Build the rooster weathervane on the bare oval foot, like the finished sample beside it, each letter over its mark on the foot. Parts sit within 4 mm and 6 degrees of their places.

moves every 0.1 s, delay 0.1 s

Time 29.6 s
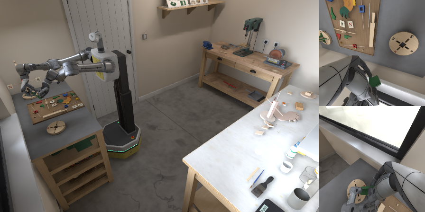C536 R233719591556583504454535418000t518541622i519561624m507548569r489545561e236695693 L239726591469527409544419460019t516474622i518426623m507452568r488453560e331655585

Rt501512495r500502499
Rt501512495
Rt501512495
Rt501512495 Lt501494499i500506499
Rt501512495 Lt500501500i500501500
Rt501512495 Li500499500
Rt501512495 Lt500501500
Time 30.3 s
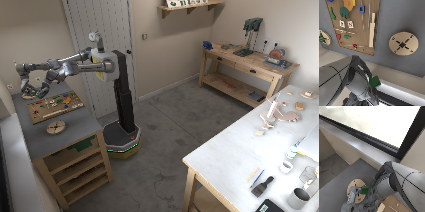C536 R232719591556583504454535418000t518541622i519561624m507548568r489547560e236695693 L239726591469527409544419461020t515475622i518425624m507452568r488453560e331655585

Rt501512495 Lt500501500i500499500
Rt500512495 Lt500502500i500498500
Rt500512495 Lt499505500i499494500m500500501
Rt500512495 Lt499507502i499492501m500501506r500502505
Rt500512495 Lr501503507
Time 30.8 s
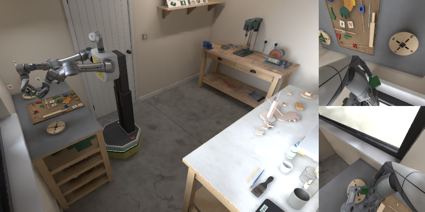C536 R232719591556583504454535418000t518541622i519561624m507548568r489547560e236696693 L239726591469527409544419460028t515480623i517419624m507452570r488454561e331655585

Rt500512495 Lm500500507r501503507
Rt500512495 Lm500500506r500501506
Rt500512495 Lm500500506r500500504
Rt500512495
Rt500512495
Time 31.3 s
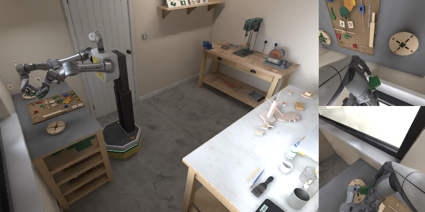C536 R232719591556583504454535418000t518541622i519561624m507548568r489547560e236696693 L239726591469527409544419460032t514483624i517416625m507453580r489456571e331655585

Rt500512495 L503498506
Rt500512495 L506495514
Rt500512495 L509492520e496493506
Rt500512495 L512490523e497490506
R496492501t500512495 L519486512
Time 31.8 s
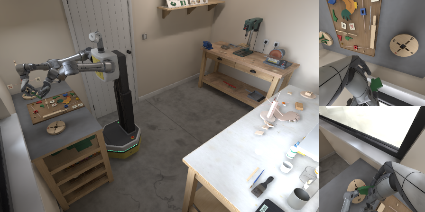C536 R232719591556583505454535418000t518541622i519561624m507548568r489547560e236695693 L242724598468527409544419461032t514483624i517416625m507453580r489456571e331652587

R489480500499500501500t500512495 L527483490
R487476497498497504500t500512495 L533481469
R491483493496493509500t500512495 L534481459
R502501491494489513500t500512495 L533482456e549492481
R515523492492487515500t500512495 L531483455e549494484
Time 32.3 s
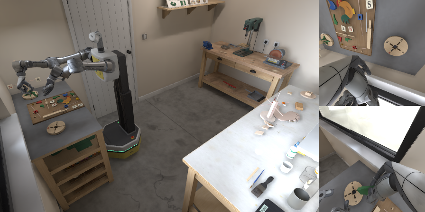C536 R227712589548587504457528414000t518541622i519561624m507548568r489547560e237689690 L256715586468528409544420460032t514483624i517416625m507453580r489456571e351646578

R524537494491485516500t500512495 L529483457e547496487
R526541495490485518500t500512495 L528483459499500500500e545498490
R526540496490485519500t500512495 L525485463e539499493
R527539496491485519500t500512495 L521488470
R527539496491485519500t500512495 L514491480
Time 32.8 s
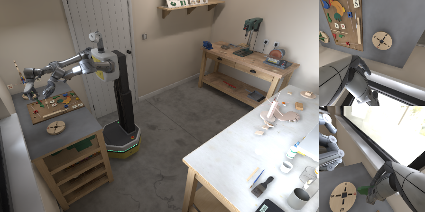C536 R239734584514599497480500402000t518541622i519561624m507548568r489547560e236707696 L271707562468527409544419460032t514483624i517416625m507453580r489456571e375644573

R526540497491486520500t500512495 L507495492
R525540497492486521500t500512495 L501498500
R524541496492487521500t500512495
R525543495492489521500t500512495e512529502
R526546494493490521500t500512495e516531500
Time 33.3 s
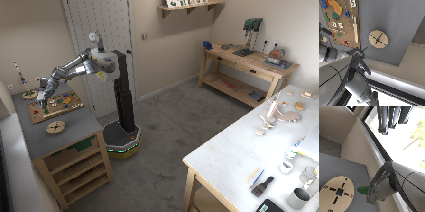C536 R251756580478596482508484402000t518541622i519561624m507548568r489547560e240724699 L273706560468527409544419461032t514483624i517416625m507453580r489456571e377644573

R520546493495491519500t500512495
R509546490496493517500t500512495
R500542491496495513500t500512495
R497536496497497507500t500512495
R497524500t500512495
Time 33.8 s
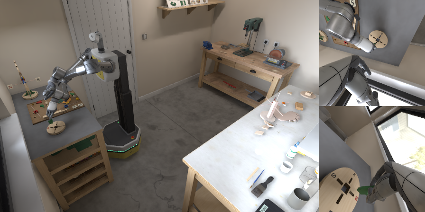C536 R255778575456586472524481405000t518541622i519561624m507548568r489547560e249738698 L273706559468527409544419461032t514483624i517416625m507453580r489456571e377644573

R498510502t500512495
Rt500512495
Rt500512495
Rt500512495
Rt500512495
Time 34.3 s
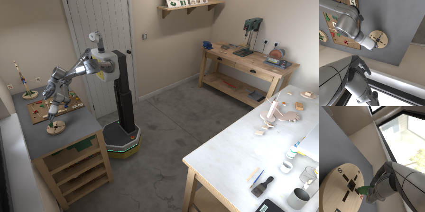C536 R254781575456585472524481405000t518541622i519561624m507548568r489547560e250739699 L273706560468527409544419461032t514483624i517416625m507453580r489456571e377644573

Rt500512495
Rt500512495 L499499502
R499499501t499512495
Rt499512495
Rt499512495
R501498502t499512495
R501499502500501501500t499512495
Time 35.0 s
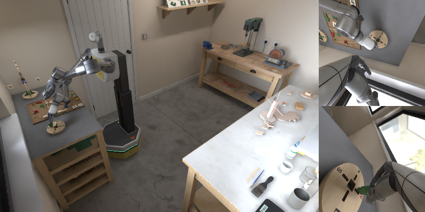C536 R254781575456585472524481405000t518541622i519561624m507548568r489547560e250739699 L272706560468527409544419461032t514483624i517416625m507453580r489456571e377645573

R501502501500503501500t499512495
R502505501500504501500t499512495
R502504501500503500500t499512495
R501502501t499512495
R500501501t499512495
